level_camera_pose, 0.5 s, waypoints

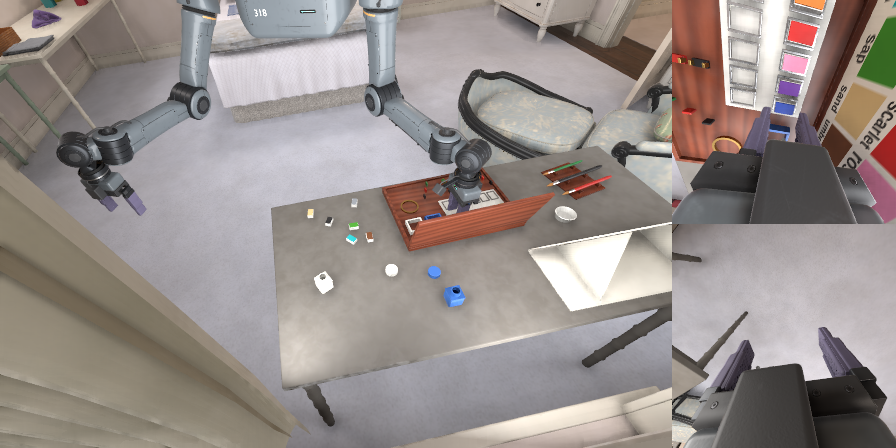R -681 622 649, 0 100 0, -97 0 23, 94. L 302 731 652, 0 100 0, 22 0 -98, 38. Base. Camera 789, -7 75 65, 100 9 0
R330655412500600500403500523094 L576683413500600500522500402038 B500500500

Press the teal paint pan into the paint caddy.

L527680406500600499560499420042
